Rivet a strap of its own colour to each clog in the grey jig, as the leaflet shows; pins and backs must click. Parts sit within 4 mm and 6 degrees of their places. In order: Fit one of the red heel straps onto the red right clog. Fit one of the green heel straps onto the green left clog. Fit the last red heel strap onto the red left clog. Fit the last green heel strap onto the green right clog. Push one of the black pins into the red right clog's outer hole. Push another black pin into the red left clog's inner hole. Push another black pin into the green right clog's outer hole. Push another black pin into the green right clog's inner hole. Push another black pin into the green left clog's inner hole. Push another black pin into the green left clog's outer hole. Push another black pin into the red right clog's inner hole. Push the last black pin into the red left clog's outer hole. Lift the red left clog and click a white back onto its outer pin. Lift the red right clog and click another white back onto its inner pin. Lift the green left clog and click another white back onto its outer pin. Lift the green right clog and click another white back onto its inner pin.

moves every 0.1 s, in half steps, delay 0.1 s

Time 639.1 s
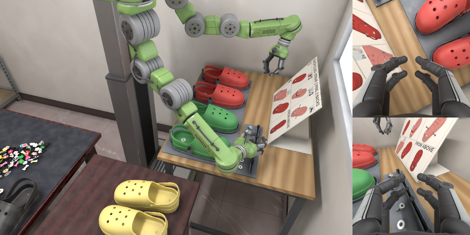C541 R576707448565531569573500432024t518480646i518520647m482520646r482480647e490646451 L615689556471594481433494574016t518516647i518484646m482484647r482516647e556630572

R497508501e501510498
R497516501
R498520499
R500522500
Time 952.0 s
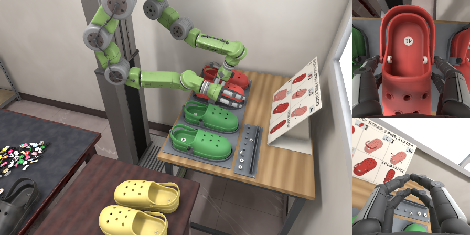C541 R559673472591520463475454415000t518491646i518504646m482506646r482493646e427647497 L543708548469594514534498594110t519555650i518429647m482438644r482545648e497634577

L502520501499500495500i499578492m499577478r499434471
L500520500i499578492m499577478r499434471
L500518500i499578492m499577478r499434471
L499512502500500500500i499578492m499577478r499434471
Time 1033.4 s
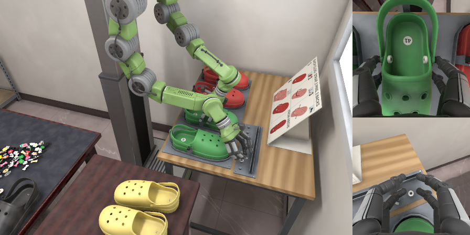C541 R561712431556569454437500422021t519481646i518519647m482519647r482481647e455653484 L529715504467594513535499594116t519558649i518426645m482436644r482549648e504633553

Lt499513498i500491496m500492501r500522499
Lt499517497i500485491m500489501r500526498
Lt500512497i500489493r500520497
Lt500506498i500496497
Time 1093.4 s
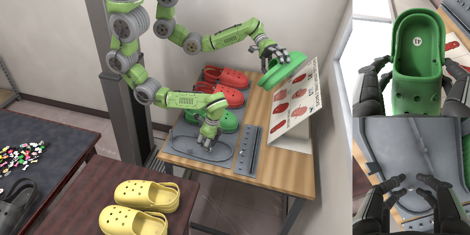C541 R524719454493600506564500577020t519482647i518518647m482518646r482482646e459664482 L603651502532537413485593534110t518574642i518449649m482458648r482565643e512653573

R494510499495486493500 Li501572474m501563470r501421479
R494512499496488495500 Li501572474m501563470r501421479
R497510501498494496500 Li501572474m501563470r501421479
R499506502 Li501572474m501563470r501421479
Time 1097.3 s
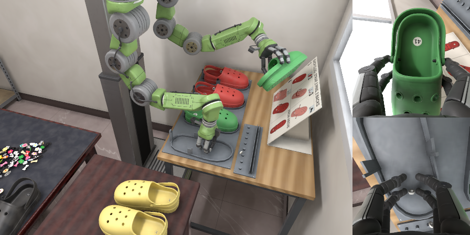C541 R523723453497600502556500583015t519485647i518516647m482516646r482484646e455666484 L603651502532537413485593534110t518574642i518449649m482458648r482565643e512653573

Rt500505500i500495500m500495500r500504500 Li502573474m501563470r501422479
Rt500505500i500495500m500499500r500499500 Li502573474m501563470r501422479
Rt500505500i500495500m500501500r500499500 Li502573474m501563470r501422479
Rt500505500i500494500 Li502573474m501563470r501422479
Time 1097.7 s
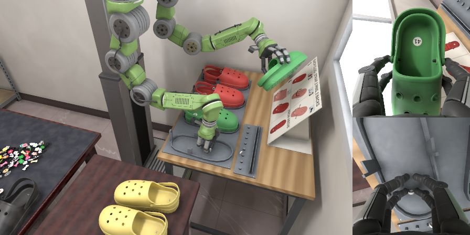C541 R523723453497600502556500583003t519491647i518510647m482514647r482485647e455666484 L603651502532537413485593534110t518574642i518449649m482458648r482565643e512653573

Rt500505500i500495500 Li502573474m501563470r501422479
Rt500503499i500495498m500493498r500507498 Li502573474m501563470r501422479
Rt500507497i500490495m500486496r500513496 Li502573474m501563470r501422479
R500498500t500504498i500494497m500491498r500508498 Li502573474m501563470r501422479
R500494500t500503498 Li502573474m501563470r501422479
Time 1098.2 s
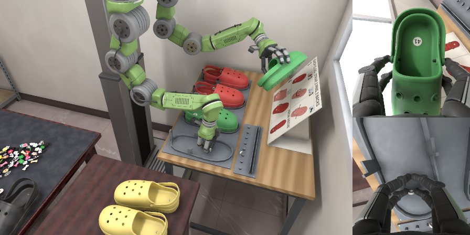C541 R523723453497600502556500583000t519494647i518507647m482513647r482486646e455666484 L603651502532537413485593534110t518574642i518449649m482458648r482565643e512653573

R497488501 Li502573474m501563470r501422479
R497482501 Li502573474m501563470r501422479
R497482501 Li502573474m501563470r502422479
R499486502i500495498 Li502573474m501563470r502422479
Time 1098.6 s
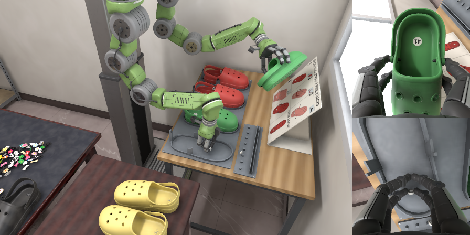C541 R523721453497600502556500583000t519494646i518506647m482512647r482486647e455666484 L603651502532537413485593534110t518574642i518449649m482458648r482565643e512653573

R499492502 Li502573474m501563470r502422479
R500496500 Li502573474m501563470r502422479
Ri500496498 Li502573474m501563470r502422479
Rt500503499 Li502573474m502563470r502422479
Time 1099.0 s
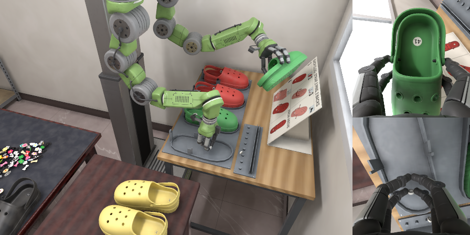C541 R523719453497600502556500583000t519494646i518506647m482512647r482486647e455665484 L603651502532537413485593534110t518574642i518449649m482458648r482565643e512653573

Li502573474m502563470r502422479
Li502573474m502563470r502422479
Li502573474m502563470r502422479
Rt500502498 Li502573474m502563470r502422479
Li502573474m502563470r502422479
Li502573474m502563470r502422479
Li502573474m502563470r502422479
Rt500503499 Li502573474m502563470r502422479
Li502573474m502563470r502422479
Li502573474m502563470r502422480
Li502573474m502563470r502422480
Li502573474m502563470r502422480
Li502573474m502563470r502422480
Li502573474m502563470r502422480
Li502573474m502563470r502422480
Li502573474m502563470r502422480
Li502573474m502563470r502422480
Rt500502499i500497498 Li502573474m502563470r502422480
Li502573474m502563470r502422480
Li502573474m502563470r502422480
Li502573474m502563470r502422480
Li502573474m502563470r502422480
R501494503 Li502573474m502563470r502422480
R514484508503506495500 Li502573474m502563470r502422480
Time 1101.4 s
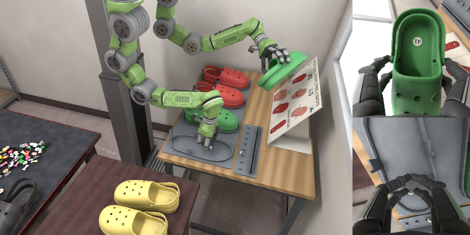C541 R523719453497600502556500583000t519493646i518507646m482512647r482486647e455665484 L603651502532537413485593534110t518574642i518449649m482458648r482565643e512653573

R532472516508514491500 Li502573474m502563470r502422480
R555462529513526485500 Li502573474m502563470r502422480
R572454539521534480500 Li502573474m502563470r502422480
R585448549527542477500 Li502573474m502563470r502422480
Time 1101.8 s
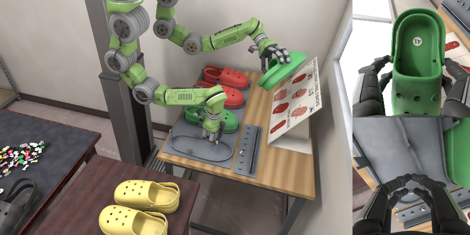C541 R532713458506599509567489574000t519493646i518507646m482512647r482486647e458663483 L603651502532537413485593534110t518574642i518449649m482458648r482565643e512653573

R585444556532550477500 Li502573474m502563470r502422480
R574440559535552479500 Li502573474m502563470r502422480
R564436560539552481500 Li502573474m502563470r502422480
R553432561541552485500 Li502573474m502563470r502422480
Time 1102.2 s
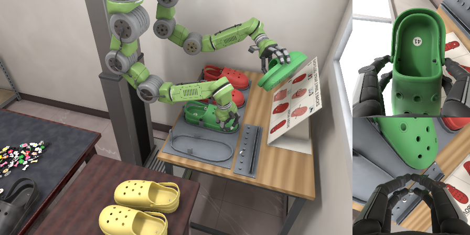C541 R550700470527593526584464540000t519493646i518507646m482512647r482486647e462660481 L603651502532537413485593534110t518574642i518449649m482458648r482565643e512653573

R544430560544552488500e495498504 Li502573474m502563470r502422480e503498499
R533428558544552491500e488498509 Li502573474m502563470r502422480
R523430557544550495500e481496510 Lt500440500i502573474m502563470r502422480
R516428556546550496500e478496510 Li502573474m502563470r502422480
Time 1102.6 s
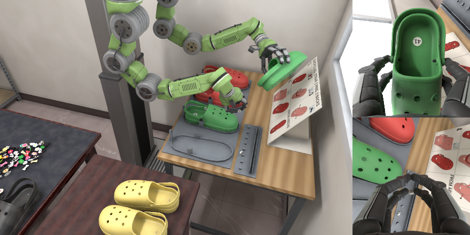C541 R560685483546580538588453493000t519493646i518507646m482512647r482486647e461659482 L603651502532537413485593534110t518574642i518449649m482458648r482565643e512653573

R511430553548550497500 Li502573474m502563470r502422480
R506430550547548499500 Li502573474m502563470r502422480
R503432548547546502500i500496499 Li502573474m502563470r502422480
R500432544547546502500t500503499 Li502573474m502563470r502422480
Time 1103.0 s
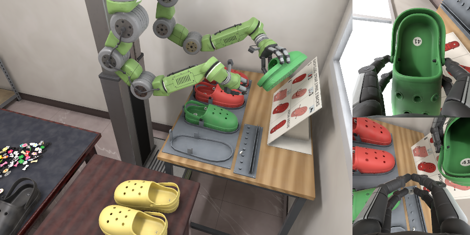C541 R563670495562566543577463447000t519493646i518507646m482512647r482486647e455658485 L603651502532537413485593534110t518574642i518449649m482458648r482565643e512652573

R497438537547548502500 Li502573474m502563470r502422480
R496442535547548502500 Li502573474m502563470r502422480
R497446529548548500500 Li502573474m502563470r502422480
R499454522548548500500 Li502573474m502563470r502422480
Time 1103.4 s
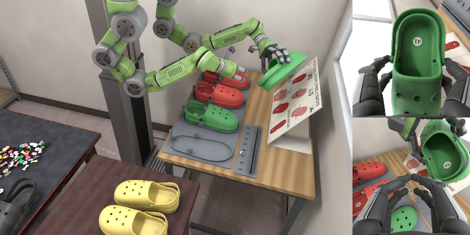C541 R563657503575553540552489415000t519494646i518507646m482512647r482486647e447656486 L603651502532537413485593534110t518574642i518449649m482458648r482565643e512652573

R501462514547548499500t500502499 Li502573474m502563470r502422480
R507472504546550496500 Li502573474m502563470r502422480
R514482496542548494500 Li502573474m502563470r502422480
R524490491536544493500 Li502573474m502563470r502422480
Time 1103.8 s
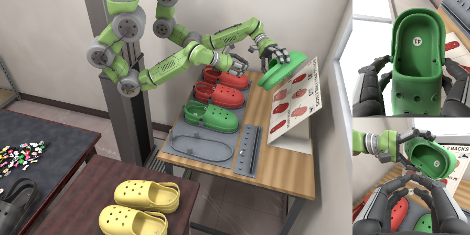C541 R565649504588540526519520404000t519493646i518506646m482512647r482486647e440655486 L603651502532537413485593534110t518574642i518449649m482458648r482565643e512652573

R533500487531538495500 Li502573474m502563470r502422480
R542508487522528494500 Li502573474m502563470r502422480
R550512490512518495500 Li502573474m502563470r502422480
R557512494506508497500 Li502573474m502563470r502422480
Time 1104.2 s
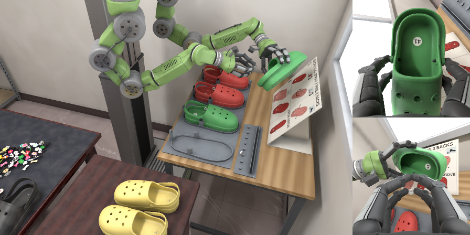C541 R573650501594533511497539408000t519493646i518506646m482512647r482486647e442656485 L603651502532537413485593534110t518574642i518449649m482458648r482565643e512652573

R558512496 Li502573474m502563470r502422480
R552512498 Li502573474m502563470r502422480
R542508499 Li502573474m502563471r502422480
R528504500 Li502573474m502563471r502422480
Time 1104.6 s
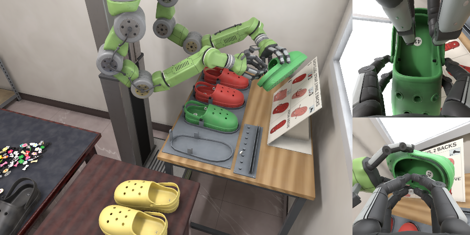C541 R586652501594532510495541409000t519493646i518506646m482512647r482486647e453658486 L603651502532537413485593534110t518574642i518449649m482458648r482565643e512652573

R514502499 Li502573474m502563470r502422480
Li502573474m502563470r502422480
R498500499 Li502573474m502563470r502422480
Li502573474m502563471r502422480
Li502573474m502563471r502422480
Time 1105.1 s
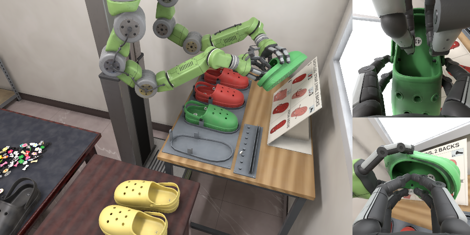C541 R589653501594532510495541409000t519493646i518506646m482512647r482486647e457658487 L603651502532537413485593534110t518574642i518449649m482458648r482565643e512652573

Li502573474m502563470r502423480
Li502573474m502563470r502423480
Li502573474m502563470r502423480
Li502573474m502563471r502423480
Li502573474m502563471r502423480
Li502573474m502563471r502423480
Li502573474m502563470r502423480
Li502573474m502563470r502423480
Li502573474m502563471r502423480
Li502573474m502563471r502423480
Li502573474m502563471r502423480
Li502573474m502563470r502423480
Li502573474m502563470r502423480
Li502573474m502563471r502423480
Li502573474m502563471r502423480
Li502573474m502563471r502423480
Li502574473m502563470r502423480
Li502574473m502563470r502423480
Li502574473m502563470r502423480
Li502574474m502563471r502423480
Li502574473m502563470r502423480
Li502574473m502563470r502423480
Li502574473m502563470r502423480
R500498500 Li502574473m502563470r502423480
R507500500 Li502574473m502563470r502423480
R514502499499502502500 Li502574473m502563470r502423480
R521504500 Li502574473m502563470r502423480
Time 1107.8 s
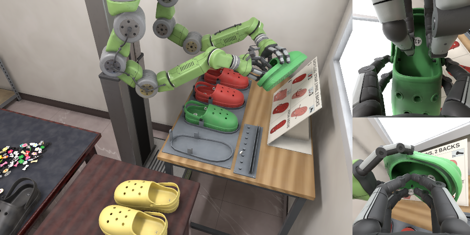C541 R590653501594532510495541409000t519493646i518506646m482512647r482486647e458658487 L603651502532537413485593534110t518574642i518448649m482458648r482565643e512652573

R522502501 Li502574473m502563470r502423480
R521504500 Li502574473m502563470r502423480
R519502499 Li502574473m502563470r502423480
R514502499 Li502574473m502563470r502423480
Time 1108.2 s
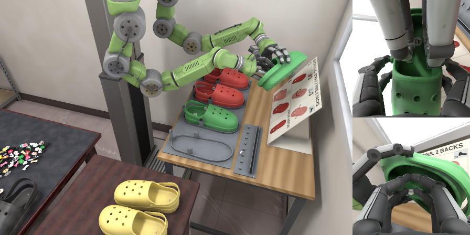C541 R595654501594533509494540409000t519493646i518506646m482512647r482486647e463657487 L603651502532537413485593534110t518574642i518448649m482458648r482565643e512652573

R509502501 Li502574473m502563470r502423480
R503504502 Li502574473m502563470r502423480
R501504503 Li502574473m502563470r502423480
R499504502 Li502574473m502563470r502423480
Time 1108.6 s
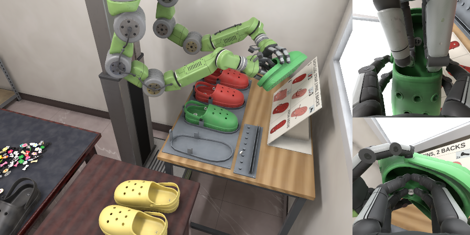C541 R598655501594533509494540409000t519493646i518506646m482512647r482486647e465657488 L603651502532537413485593534110t518574642i518448649m482458648r482565643e512652573

R496504502 Li502574473m502563470r502423480
Li502574473m502563470r502423480
R497502501 Li502574473m502563470r502423480
Ri500497498 Li502574474m502563471r502423481
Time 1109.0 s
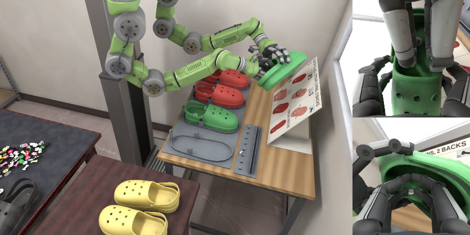C541 R598656501594533509494540409000t519493646i518506646m482512647r482486647e465657488 L603651502532537413485593534110t518574642i518449649m482458648r482565643e512652573

Li502574474m502563471r502423481
Li502574474m502563471r502423481
Ri500497499 Li502574473m502563470r502423480
Li502574473m502563470r502423480
Lt500441501i502574474m502563471r502423481
Li502574474m502563471r502423481
Li502574474m502563471r502423481
Li502574474m502563471r502423481
Li502574474m502563471r502423481
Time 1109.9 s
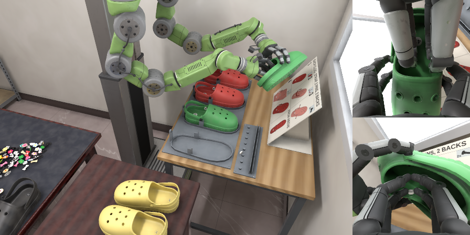C541 R598656501594533509494540409000t519494646i518507646m482512647r482486647e465657488 L603651502532537413485593534110t518574642i518449650m482458648r482565643e512652573

Li502574474m502563471r502423481
Li502574474m502563471r502423481
Ri500496499 Li502574474m502563471r502423481
Li502574474m502563471r502423481
Li502574474m502563471r502423481
Li502574474m502563471r502423481
Li502574474m502563471r502423481
Li502574474m502563471r502423481
Li502574474m502563471r502423481
Li502574474m502563471r502423481
Li502574474m502563471r502423481
Li502574474m502563471r502423481
Li502574474m502563471r502423481
Li502574474m502563471r502423481
Li502574474m502563471r502423481
Li502574474m502563471r502423481
Li502574474m502563471r502423481
Li502574474m502563471r502423481
Li502574474m502563471r502423481
Li502574474m502563471r502423481
Li502574474m502563471r502423481
Li502574474m502563471r502423481
Li502574474m502563471r502423481
R496500500 Li502574474m502563471r502423481
Li502574474m502563471r502423481
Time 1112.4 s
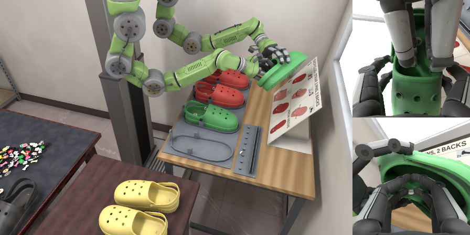C541 R598656501594533509494540409000t519494646i518506646m482512647r482486647e465657488 L603651502532537413485593534110t518574642i518449650m482458648r482565643e512652573

R495498501 Li502574474m502563471r502423481
Li502574474m502563471r502423481
Li502574474m502563471r502423481
Li502574474m502563471r502423481
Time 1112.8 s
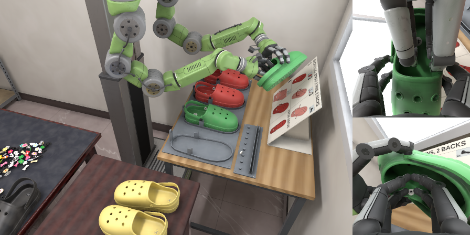C541 R597656501594533509494540409000t519494646i518506646m482512647r482486647e465657488 L603651502532537413485593534110t518574642i518449650m482458648r482565643e512652573

Li502574474m502563471r502423481
Li502574474m502563471r502423481
Li502574474m502563471r502423481
Li502574474m502563471r502423481
Rt500502499i500497498m500494497r500506498 Li502574474m502563471r502423481
Rt500497500i500503499m500497498r500503499 Li502574474m502563471r502423481
Rt500490500i500510500m500503499r500498499 Li502574474m502563471r502423481
Rt500488501i500512501m500505500r500496500 Li502574474m502563471r502423481
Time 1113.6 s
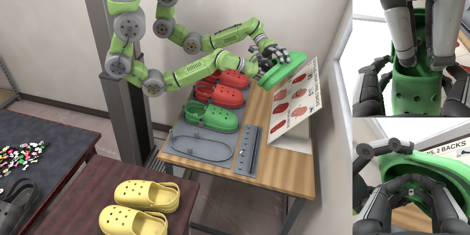C541 R597656501594533509494540409000t519492646i518507646m482513647r482486647e465657488 L603651502532537413485593534110t518574642i518449650m482458648r482565643e512652573

Rm500505500 Li502574474m502563471r502423481
Rr500495501 Li502574474m502563471r502423481
Rt500499500i500506501m500501500r500495501 Li502574474m502563471r502423481
R498500499i500506501r500494501 Li502574474m502563471r502423481
Ri500506501 Li502574474m502563471r502423481
Rt500501500r500494501 Li502574474m502563471r502423481
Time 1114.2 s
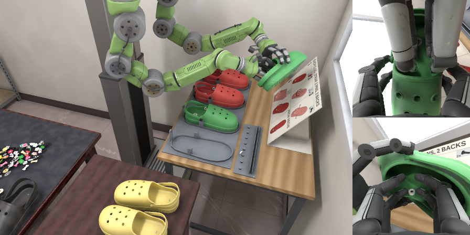C541 R597656501594533509494540409017t519482647i518515646m482518647r482484646e465657488 L603651502532537413485593534110t518574642i518449650m482458648r482565643e512652573

R498498499i500507501r500494501 L497496501i502574474m502563471r502423481
R501494498i500507502 Li502574474m502563471r502424481
R504490498i500508502r500494502 Li502574474m502563471r502424481
R503488495r500494502 Li502574473m502563471r502424481
R503488495i500508502 Li502575473m502564471r502424481
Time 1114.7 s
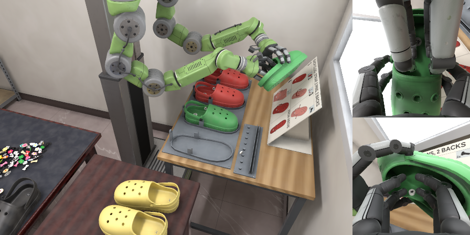C541 R598655501594533509494540409017t519482647i518516646m482518647r482482646e465657488 L603650502532537413485593534110t518574642i518448650m482458648r482564643e512652573

Li502576472m502565469r502424480
R502492497i500509502r500496501 Li502576472m502565469r502425480
Rt500502500i500504502m500498500r500499501 Li502576472m502565469r502425480
Rt500505500i500497501m500495500r500505500 Li502576472m502565469r502425480
R501494498t500505500i500496500m500495500r500506500 Li502576472m502565469r502425480
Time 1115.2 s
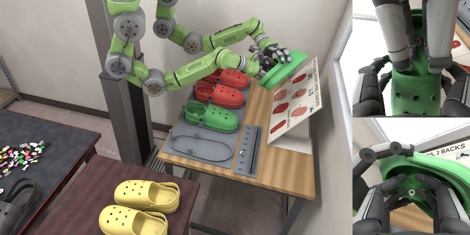C541 R598655500594534509494540408017t519483647i518516647m482517647r482481647e466657488 L604650501532537413485593534110t518573642i518448650m482457648r482564643e512652572

Rt500505500i500495500m500494500r500507499 Li502576472m502565469r502425480
Rt500505500i500494500m500494500r500507499 Li502576472m502565469r502425480
Rt500505500i500495500m500494500r500506500 Li502576472m502565469r502425480
Rt500505500i500495500m500494500r500505500 Li502576472m502565469r502425480
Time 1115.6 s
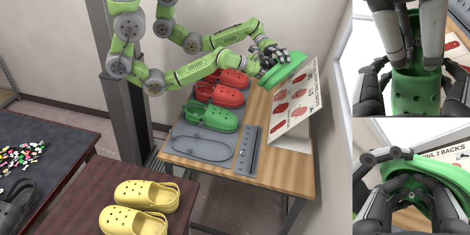C541 R598654500594533509494540409004t519490647i518510647m482510647r482489647e466657488 L603651502532537413485593534110t518573642i518448650m482457648r482564643e512652573

Rt500505500i500495500m500494500r500505500 Li502576472m502565469r502425480
Rt500501499i500497499m500497499r500503499 Lt500443500i502576472m502565469r502425480
R497502501t500505497i500491496m500492496r500508496 Li502576472m502565469r502425480
R496506502t500505498i500493497m500493497r500507497 Li502576472m502565469r502425480
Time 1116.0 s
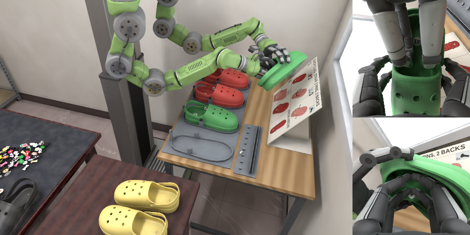C541 R598654500594533509494540409000t519493647i518507647m482506647r482493647e466657488 L603651502532537413485593534110t518573642i518448650m482457648r482564643e512652573

R495508504 L498494499i502576472m502565469r502425480
R495508504m500494498 L498490499i502576472m502565469r502425480
R495510501 L498486499i502576472m502565469r502425480
R494514503t500504498r500505498 L499484497i502576472m502565469r502425480
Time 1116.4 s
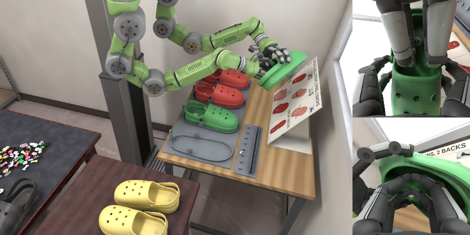C541 R598655501594533509495540409000t519494647i518506647m482505647r482494646e465657488 L603650502532537413485593534110t518573642i518448650m482457648r482564643e512652573

R494518503m500496498r500504498 L499482495i502576472m502565469r502425480
R494522503499500502500t500503498m500497498r500503498 L499478495i502576472m502565469r502424480
R494524503m500498498 L500472493i502575473m502564470r502424481
R493528505r500502498 L501468494t501435498i500570476m500562470r500418477
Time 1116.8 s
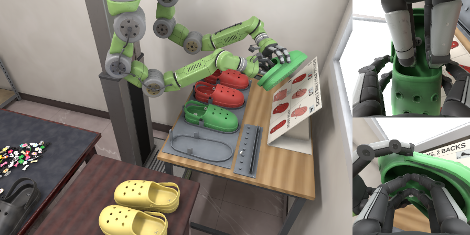C541 R598655501595531508495540409000t519494646i518506647m482504646r482494646e465657488 L603650502531538413485592535110t518574642i518448650m482458648r482565643e512652572

R492532507i500495498m500499499r500502499 L502466492r500418477
R490536506m500500499r500502499 L502464492
R490536506r500501499 Lm500560471
Rm500501499 Lt500433500r500416478
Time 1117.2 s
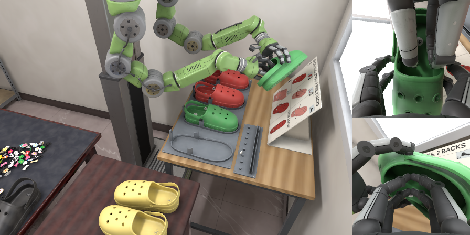C541 R598656501595530508495541409000t519494646i518506647m482504645r482493645e464658488 L603650501531539413485592536110t519577641i518451650m482461648r482568642e513651572

Rm500501500
Rr500501499
Rt500503499
hold
R493530505i500496498m500501500r500501500 L502466492
R494522503t500503498
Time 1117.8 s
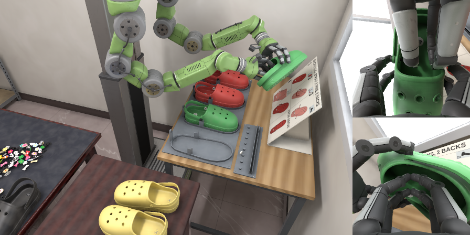C541 R598656501595530508495541409000t519493647i518506647m482504644r482492644e464658488 L603650501531539413485592536110t518578640i518452650m482461648r482568642e513651572

R495512501
R496502500
R497492498
R496486495t500502499m500501500
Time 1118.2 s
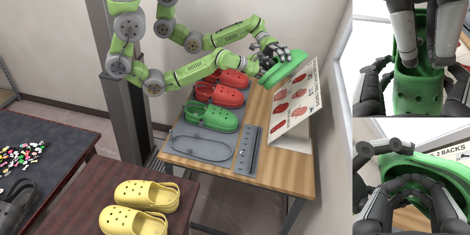C541 R598654500594532509495541409000t519493646i518506647m482505644r482493645e465657488 L603647501531538413485592535110t518577641i518451650m482461648r482568642e513651572

R493482496
R486480496r500500499
R476480498m500501500
R465482501
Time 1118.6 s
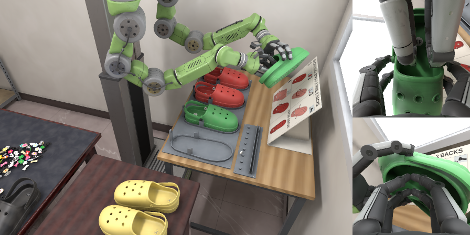C541 R596650500594533509494540409000t519493646i518506646m482506644r482493644e466656488 L604645500532537413485593534110t518577641i518451650m482460648r482567642e514650572

R452482503
R436484502t500497500i500502500m500510502r500490502
R426482501t500491500i500511500m500513502r500488502
R421482501497498501500t500488500i500514500m500515502r500486502
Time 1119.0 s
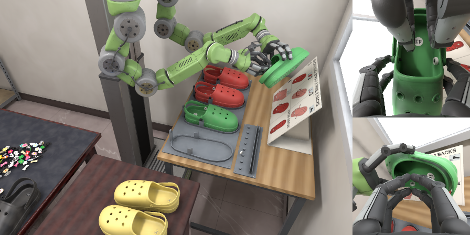C541 R585647500594533509494540409000t519491646i518506646m482510645r482489645e457656487 L604645500532537413485593534110t518577641i518451650m482460648r482567642e514650572

R424484495493494505500m500509501r500492501e441498494
R431492488485486510500i500506500m500503500r500497500e454494496 L497498501
R444500477475478516500t500499500r500501500e474492501
R459510467466468519500m500498500 Le501504498
